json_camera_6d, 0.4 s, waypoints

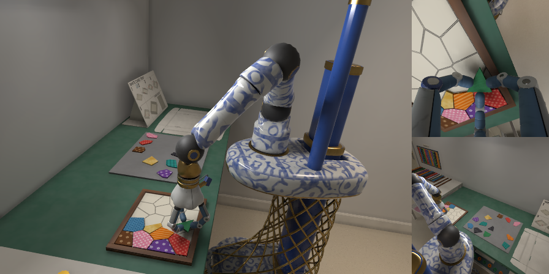R -59 261 811, -7 91 40, 37 39 -84, 25, tips 0 -22 132, 17 9 132, -17 9 132. Base. Camera 594, 9 -91 -40
{"arm": {"position": [-0.059, 0.261, 0.811], "rotation": [0.926, -0.087, 0.367, 0.370, 0.394, -0.841], "gripper": 0.025, "thumb": [0.000, -0.022, 0.132], "index": [0.017, 0.009, 0.132], "middle": [-0.017, 0.009, 0.132]}, "base": [0.000, 0.000, 0.000]}

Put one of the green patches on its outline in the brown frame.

{"arm": {"position": [-0.055, 0.268, 0.797], "rotation": [0.906, -0.111, 0.409, 0.419, 0.383, -0.823], "gripper": 0.010, "thumb": [0.000, -0.019, 0.131], "index": [0.014, 0.007, 0.130], "middle": [-0.014, 0.007, 0.129]}, "base": [0.000, 0.000, 0.000]}
